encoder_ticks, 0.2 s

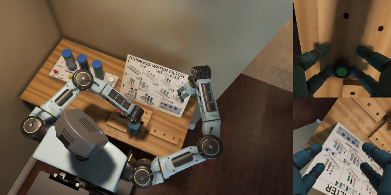R joints 115 53 -104 83 -76 98 80, 522 -314 309, 0 0 -100, -64 77 0, 60, tips 19 -38 131, 19 38 131, -19 38 131, -19 -38 131. L joints 94 -8 -117 91 -86 63 100, 335 -100 56, 0 0 -100, 100 5 0, 42, tips 18 29 131, 19 -29 131, -19 -21 130, -19 20 131. Torso joints 680. Base. Camera -33 -218 1322, 41 9 -91, 36 -93 8
3355,2646,870,2994,1181,3163,2958,60,19,-38,131,19,38,131,-19,38,131,-19,-38,131,3122,1957,719,3084,1074,2762,3183,42,18,29,131,19,-29,131,-19,-21,130,-19,20,131,680,0,0,2048

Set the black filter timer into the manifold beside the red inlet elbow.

3356,2646,870,2994,1181,3163,2959,60,19,-38,131,19,38,131,-19,38,131,-19,-39,131,3187,1988,785,3129,1126,2820,3179,42,18,30,131,19,-29,131,-19,-1,123,-19,0,123,680,0,0,2048
